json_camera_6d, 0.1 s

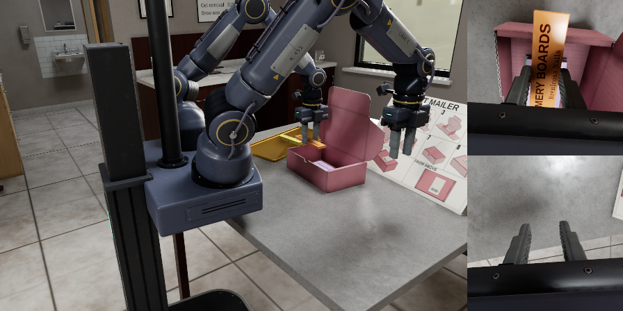R 425 -9 903, 4 93 37, 91 -19 37, 35. L 275 -58 1279, 3 93 37, 91 -18 37, 34. Base. Camera 545, -4 -93 -37
{"right": {"position": [0.425, -0.009, 0.903], "rotation": [-0.417, -0.321, 0.850, 0.908, -0.190, 0.373], "gripper": 0.035}, "left": {"position": [0.275, -0.058, 1.279], "rotation": [-0.415, -0.326, 0.850, 0.909, -0.183, 0.374], "gripper": 0.034}, "base": [0.000, 0.000, 0.000]}

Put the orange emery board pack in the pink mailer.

{"right": {"position": [0.425, -0.009, 0.903], "rotation": [-0.417, -0.321, 0.850, 0.908, -0.189, 0.373], "gripper": 0.035}, "left": {"position": [0.317, -0.042, 1.235], "rotation": [-0.414, -0.323, 0.851, 0.909, -0.184, 0.373], "gripper": 0.032}, "base": [0.000, 0.000, 0.000]}
